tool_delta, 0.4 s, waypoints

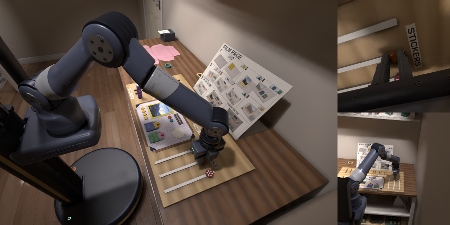R 140 559 290, 0 100 0, 94 0 35, 17. Base. Camera 594, 1 72 70, 100 -1 0

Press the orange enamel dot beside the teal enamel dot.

R506500474500500500496 B500500500
